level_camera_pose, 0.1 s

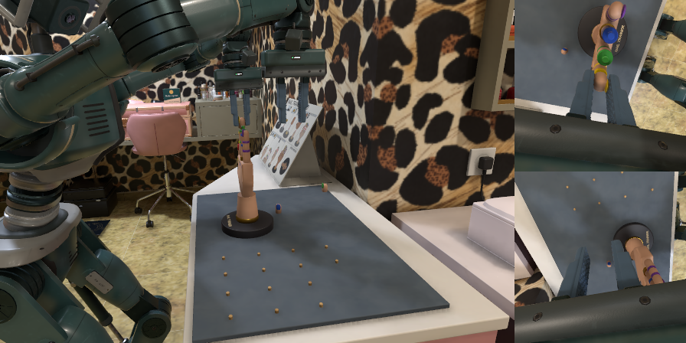R 65 87 654, 0 100 0, -99 0 -15, 27. L -42 115 817, 4 99 -13, -99 2 -15, 16. Base. Camera 386, -1 29 96, 100 3 0
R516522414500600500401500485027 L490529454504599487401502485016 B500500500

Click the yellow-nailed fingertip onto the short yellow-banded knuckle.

L490531454504599488401502485000
